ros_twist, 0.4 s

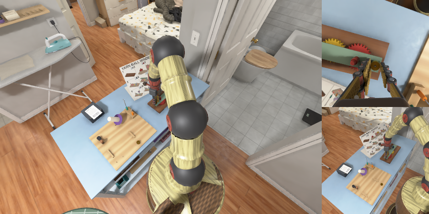R 533 -276 83, 0 1 -100, -38 92 1, 24. Base. Camera 32 139 967, 41 -38 -83, -68 -73 0

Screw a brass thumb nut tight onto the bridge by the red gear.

twist: {linear: {x: 0.000, y: 0.000, z: -0.002}, angular: {x: -0.01, y: 0.00, z: -1.04}}
gripper: {position: 0.039}
cmd_vel: {linear: {x: 0.000, y: 0.000}, angular: {z: 0.000}}
